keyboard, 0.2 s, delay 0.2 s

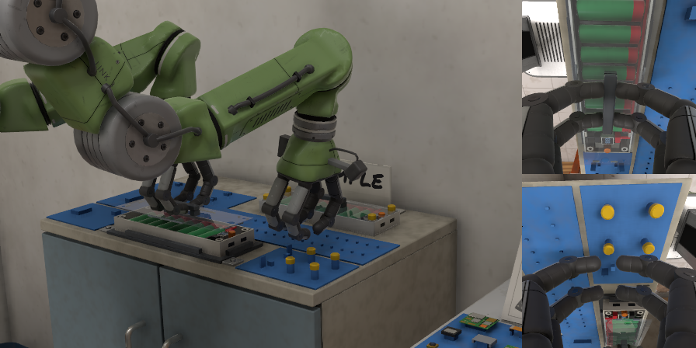R 42 386 1174, -14 98 11, -64 0 -77, 14, tips 19 -15 130, 18 15 130, -18 15 130, -18 -14 130. L -141 384 1295, 0 100 0, 65 0 76, 6, tips 18 11 129, 18 -11 129, -18 -11 129, -18 10 129. Base. Camera 427, -1 24 97, 100 4 0

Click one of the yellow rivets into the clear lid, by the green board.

R> f8 x1 L> f7 q1 x6
